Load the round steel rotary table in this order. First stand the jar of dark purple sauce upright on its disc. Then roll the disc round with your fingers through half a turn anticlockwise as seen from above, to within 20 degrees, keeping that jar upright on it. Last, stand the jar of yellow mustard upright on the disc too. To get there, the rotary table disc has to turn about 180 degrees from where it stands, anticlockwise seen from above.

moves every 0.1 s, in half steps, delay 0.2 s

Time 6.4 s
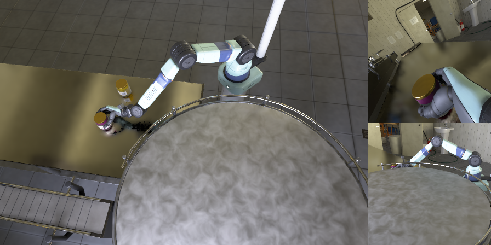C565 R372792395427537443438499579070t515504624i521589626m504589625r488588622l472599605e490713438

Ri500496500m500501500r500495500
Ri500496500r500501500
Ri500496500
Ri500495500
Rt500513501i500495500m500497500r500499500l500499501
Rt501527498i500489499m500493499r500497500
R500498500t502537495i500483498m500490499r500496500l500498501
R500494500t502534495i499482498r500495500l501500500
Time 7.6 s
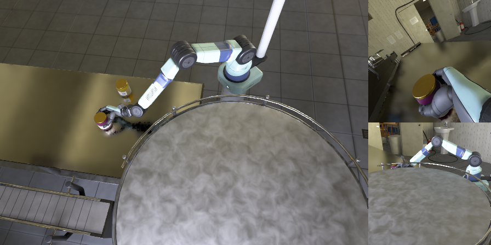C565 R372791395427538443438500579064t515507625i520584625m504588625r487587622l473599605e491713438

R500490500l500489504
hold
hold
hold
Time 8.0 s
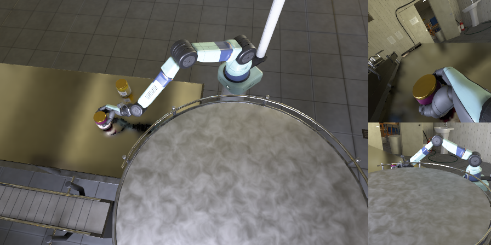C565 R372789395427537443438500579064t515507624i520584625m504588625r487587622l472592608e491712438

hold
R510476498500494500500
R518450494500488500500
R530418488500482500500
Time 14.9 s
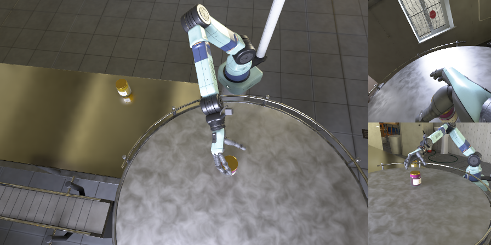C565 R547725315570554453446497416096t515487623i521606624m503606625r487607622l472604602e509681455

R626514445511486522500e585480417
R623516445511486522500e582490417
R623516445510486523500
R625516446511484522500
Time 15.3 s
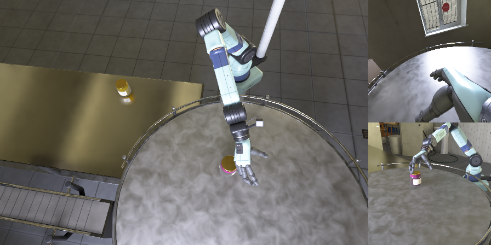C565 R569728305566566464455497411096t515487623i521606624m503606625r487607622l472604602e524676440

R625516446509484520500
R625516446509484520500
R626516445509486520500
R626518445511486522500
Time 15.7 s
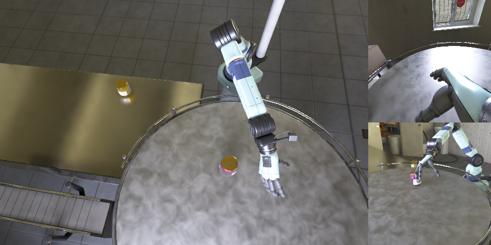C565 R591731296560576476465497406096t515487623i521606624m503606625r487607622l472604602e538679425

R625518446511484522500
R625520446510484523500
R623524445508484522500
R619536447510484523500
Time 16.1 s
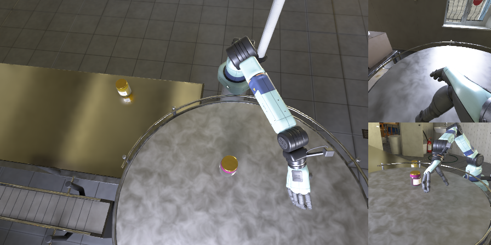C565 R613734286551585487475500403096t515487623i521606624m503606625r487607622l472604602e554688409

R603560455511484524500
R586584464511482524500
R553592476509484520500
R528586487507488516500
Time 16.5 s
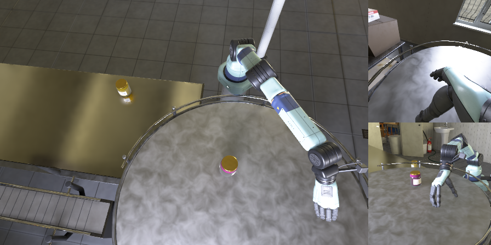C565 R632744278538592498485504401096t515487623i521606624m503606625r487607622l472604602e576706395

R508566493
R504552498
R498540499
R498534499500500500500
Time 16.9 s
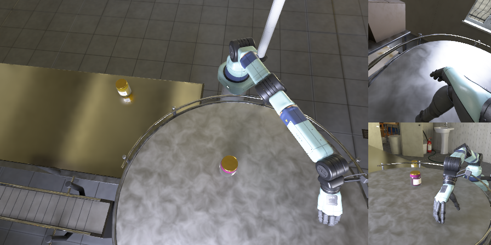C565 R635757277532595503490507401096t515487623i521606624m503606625r487607622l472604602e583716391

R500526500
Rr499500500
Rm500499500
Rr498498500
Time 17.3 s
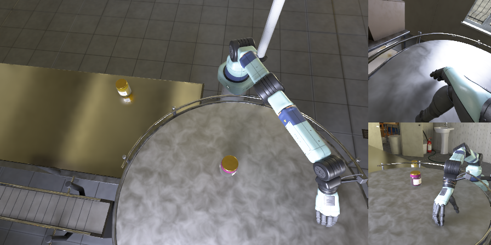C565 R635760276531595501490504401096t515487623i521606624m504609624r489609621l472604602e581715392

Rm500496501
Rm500495502r497496501
Rm500494502r497495502
hold
Rm499493502r497495502
Rr496494502
R504520511m499493502e492510494
R503520518m499492502r496494502
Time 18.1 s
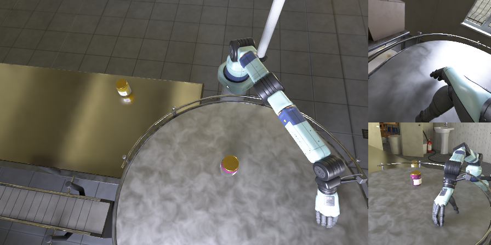C565 R635760276531595500490503401096t515487623i521606624m504609624r489609621l472604602e581715392

R503520528510498498500
R504520539m500491502r497494503
R506520551510498498500m500491502r497493503
R504520562508498499500
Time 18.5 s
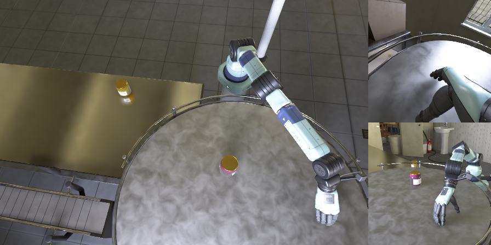C565 R635760278531595500491503400096t515487623i521606624m504608625r488609621l472604602e578712392

R501520575m499491502r497491503
R497520590510498498500r497490503
R493520602510498498500m498491502r497489503
R487520612511498499500r498489503
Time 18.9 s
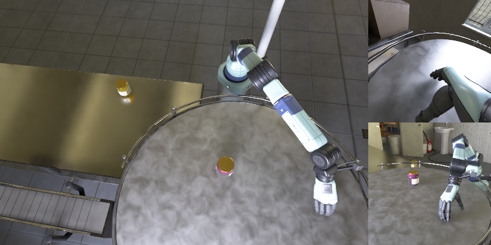C565 R636760290530595500493502400096t515487623i521606624m505607625r487610621l472604602e571698400

R478520621r498488503
R469520629511500499500
R459520631m497493502r498488502e456430580
R451520628511504499500
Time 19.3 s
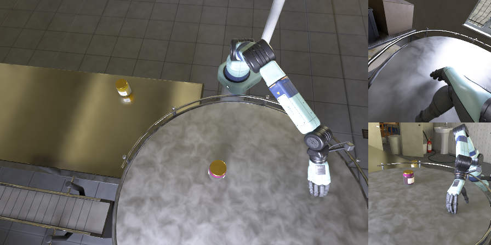C565 R632760310531595500494502400096t515487623i521606624m505605626r487608621l472604602e565682414

R442520623m497496501r498489502
R436522618511506499500m497499500
R430522613511508499500m497502500r499493502
R424522608511512499500m497504500r499494502
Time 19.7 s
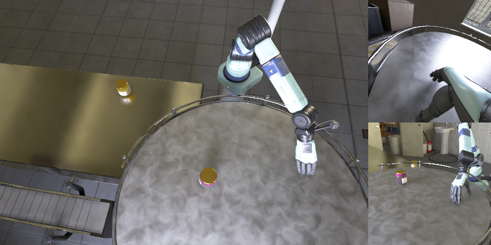C565 R623760331531595500493502400096t515487623i521606624m504598626r487604622l472604602e559669431

R417522600511514499500m497507500
R409522594511516499500m497508500r498494502
R404522585511518499500m497509500r498494502
R397520577512520497500m497510500
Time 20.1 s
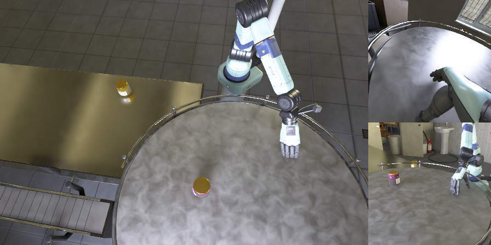C565 R610760349531595497486502401096t515487623i521606624m504599626r488605622l472604602e558661451

R394520569512522497500m497510500r497495502
R391522559511524496500
R388522551510528498500m497507499r496496501
R385522541511530496500r495496501
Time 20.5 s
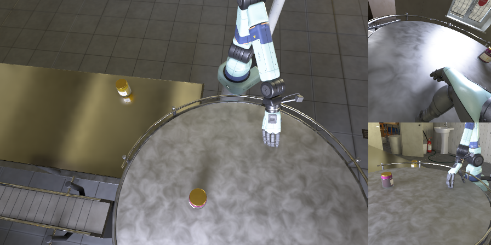C565 R592760361530595494475502403096t515487623i521606624m504607626r489605622l472604602e560658468

R383520531511530496500
R382520523512530494500m498501500r494497501
R382520513511532493500m499499500r493497501
R379520503511532493500
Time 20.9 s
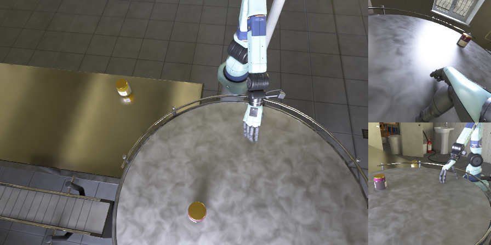C565 R571760366529595489458502409096t515487623i521606624m503611625r489606622l472604602e566657476

R380520493509530495500m500498501r494496502
R379518485509528495500m500497501r494495502
R381518476509528492500r494494502
R381518466509526492500m500496501r495492503
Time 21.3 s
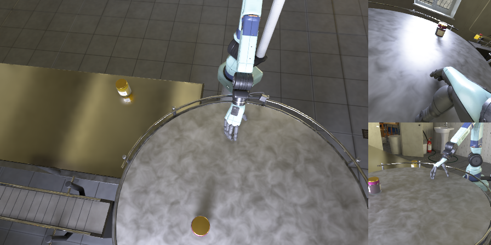C565 R550760364526595484443502418096t515487623i521606624m503610624r487609621l472604602e563657474

R382518459508524493500e420516443
R382520452508522493500m500496501r496490503e418520439
R386520444506520492500m499497501
R388520436506518492500m499498501r495489503
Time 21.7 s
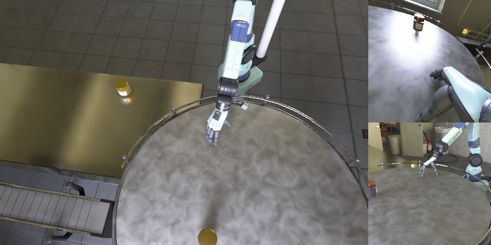C565 R531760358524595481433503426096t515487623i521606624m504607625r487610621l472604602e555658469

R393520429506516492500m498500501
R396520422506514492500m498502501
R403522417506512492500m498504500r495491502
R408522411506510492500m498505500
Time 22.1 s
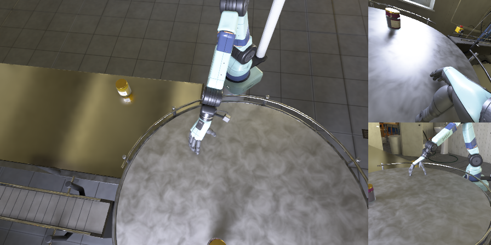C565 R510760344523595479426503432096t515487623i521606624m505602626r488607622l472604602e540664455

R414522406m498506500
R421522401506506492500m498505500
R429522394r495495502e429582412
R437524393r495497501
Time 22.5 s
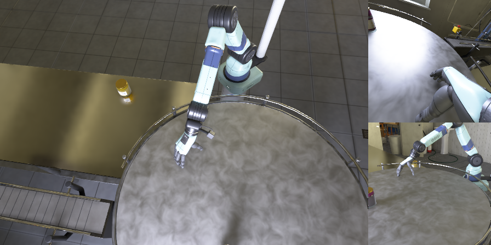C565 R494760326522595479424503435096t515487623i521606624m503607626r488602622l472604602e529673441

R449524395503502493500m500500499r495499501
R459524401503500493500m502498499r495501501
R467524410503498493500r495501501
R473524419m501499500r494502501
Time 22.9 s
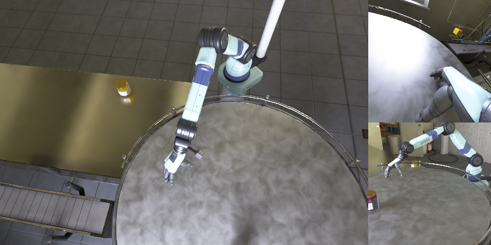C565 R485760309522595479424503436096t515487623i521606624m502608625r488601622l472604602e522683430

R479522430r494501500
R485522442503500493500r493500500
R489522456503500493500
R493520467
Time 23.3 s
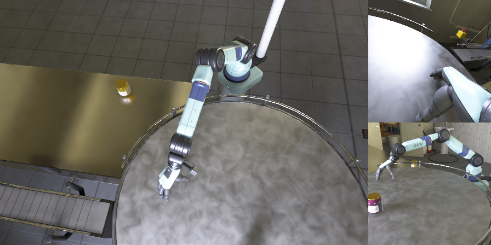C565 R480760293522595480425503434096t515487623i521606624m505607625r488609621l472604602e519701414

R493520479
R496520486m498498501r494495502
Rr494494502
hold
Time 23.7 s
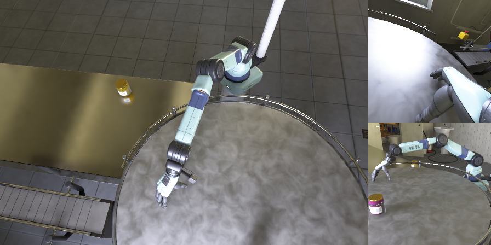C565 R479760288523595479426503433096t515487623i521606624m505607625r487609621l472604602e519707409

Rm498500500r495495502
hold
Rr495495502
hold
Rm499501500r495495502
hold
hold
hold
Rr496495502
Rm500501500
Rr496494501
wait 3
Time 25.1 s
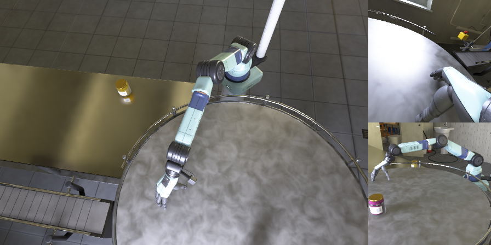C565 R479760287522595479425503434096t515487623i521606624m503606625r487607622l472604602e520708409

hold
hold
Rr496495502
hold
hold
Rm500501500
hold
Rr496494502
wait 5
Rr497494503
R502516504
R501494506
R498468512503502493500
R490436535498510493500m500499500
R480410561490516497500r500501499
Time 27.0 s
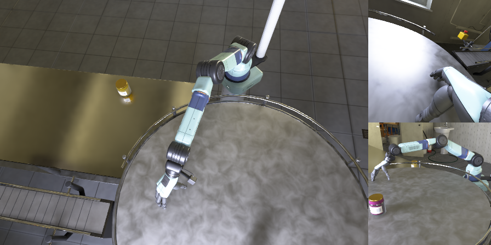C565 R479759288523595480425504434096t515487623i521606624m504607625r486605623l472604602e520708409

R469404583487522500500r502503498
R466410593486524502500r502504498
R464420602486526502500r502504499e517398603
R462432611483526502500e523406606
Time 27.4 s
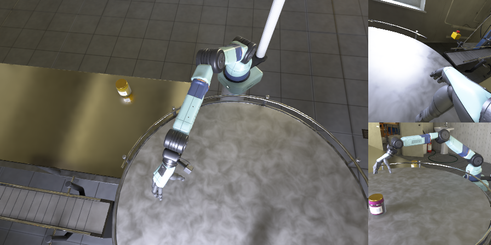C565 R475744299522594473419502442096t515487623i521606624m504606625r486604623l472604602e521691422

R460448617483528502500e533414603
R459462621483528502500
R458478626485528503500
R458490626485526503500
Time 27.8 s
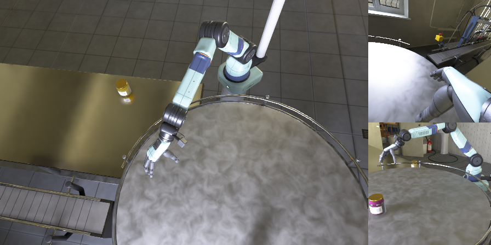C565 R468733318514590460410495456096t515487623i521606624m504606625r487607622l472604602e526674441

R458504626485524503500
R457512627486524502500
R459518628486526502500
R457518627486526502500
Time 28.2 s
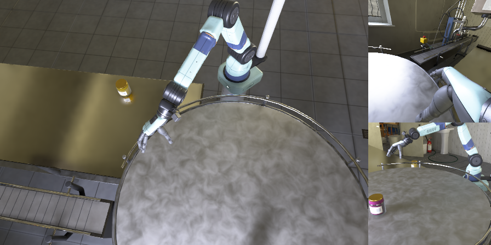C565 R460731340505586449405489472096t515487623i521606624m504606625r487607622l472604602e536665455

R458518626485526503500
R458518626485526503500
R461518625485526503500
R458518626485526503500
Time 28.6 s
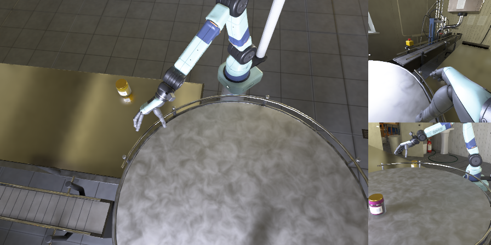C565 R452734363495580441402486489096t515487623i521606624m504606625r487607622l472604602e545661463

R458518626485526503500
R458518626485526503500
R458518626485526503500
R458518626485526503500
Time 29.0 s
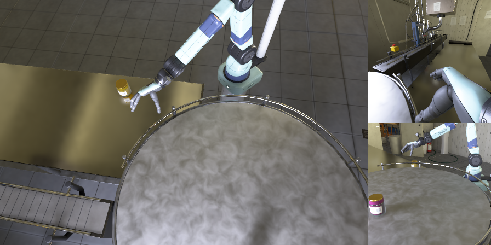C565 R445737386483574435402484507096t515487623i521606624m504606625r487607622l472604602e551659466

R458518626485528503500e506498505
R458520626485528503500e500500503
R460520624485526503500e492502501
R458524626483526502500
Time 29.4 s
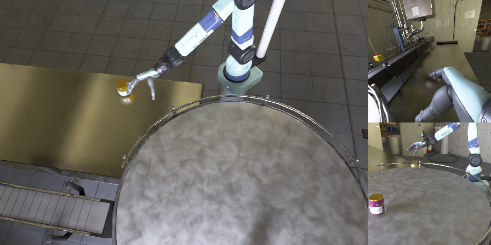C565 R437740408471567432405484525096t515487623i521606624m504606625r487607622l472604602e552659468

R458528623483528502500
R456534621483530502500
R457542617483530502500
R458552613482530503500
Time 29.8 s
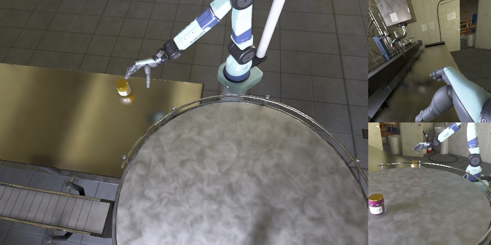C565 R430743428460560431409485540096t515487623i521606624m504606625r487607622l472604602e549659468

R458564607481532505500
R460576598481532505500
R462592585480534502500
R465602569480534502500e392558459
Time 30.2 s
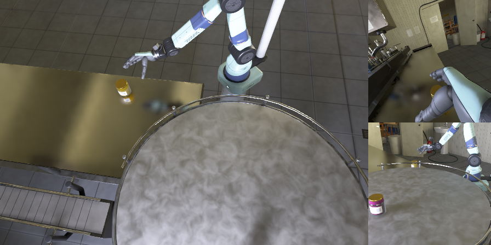C565 R422752448446551433419489557096t515487623i521606624m504606625r487607622l472604602e539662466

R471612549482532503500
R476612530483528505500
R484594513488522503500
R490568502492516501500
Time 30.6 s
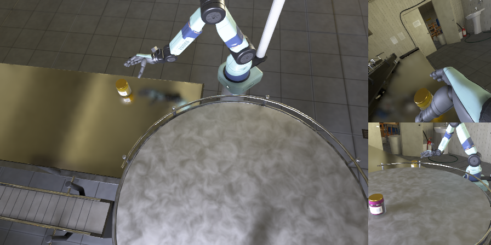C565 R415771463431541441434496575096t515487623i521606624m504606625r487607622l472604602e515675458

R496536499
R498516499497504500500
hold
hold
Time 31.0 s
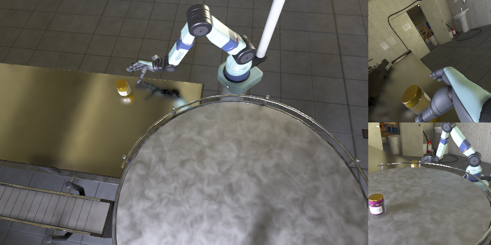C565 R413783464425538446441500581096t515487623i521606624m504606625r487607622l472604602e508681455

hold
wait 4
R484508487t500508502i500492501m500495500r500495500l500497502
R466516475
R447528460m500495500
